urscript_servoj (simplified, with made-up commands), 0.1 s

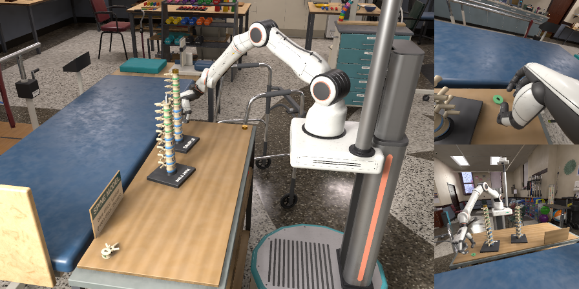R joints 35 59 76 63 28 -72, 752 -325 49, 15 32 -94, 91 -42 0, 20, tips 24 38 155, 24 96 157, 9 62 105, -14 57 94, -30 55 84. Torso joints 574. Base. Camera 254 1429 903, 14 -87 -48, -99 -16 0
servoj([0.6121, 1.0320, 1.3314, 1.1057, 0.4845, -1.2509])
rq_move(218)
set_thumb([0.024, 0.038, 0.155])
set_index([0.024, 0.096, 0.157])
set_middle([0.009, 0.062, 0.105])
set_ring([-0.014, 0.057, 0.094])
set_little([-0.030, 0.055, 0.084])
set_torso([0.574])
set_base([0.000, 0.000, 0.0000])

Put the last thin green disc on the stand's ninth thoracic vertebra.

servoj([0.5843, 1.0622, 1.3214, 1.1650, 0.4543, -1.2778])
rq_move(217)
set_thumb([0.024, 0.037, 0.155])
set_index([0.024, 0.095, 0.157])
set_ring([-0.014, 0.058, 0.093])
